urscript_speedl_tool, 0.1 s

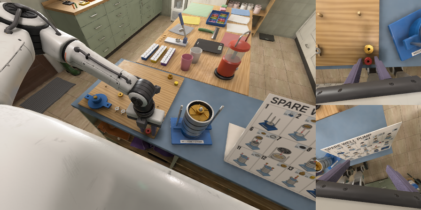R 481 157 40, 0 100 0, 62 0 -78, 128. L -43 516 225, 0 100 0, 95 0 -32, 41. Base. Head 23 54. Camera 1358, 0 81 58, 100 0 0

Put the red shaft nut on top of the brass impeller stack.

speedl(in_tool([0.000, 0.000, 0.000, 0.00, 0.00, 0.00]), a=5) # right
rq_move(0) # right
speedl(in_tool([0.000, 0.000, 0.000, 0.00, 0.00, 0.00]), a=5) # left
rq_move(223) # left
set_base([0.000, 0.000, 0.00])
set_head([0.00, 0.00])
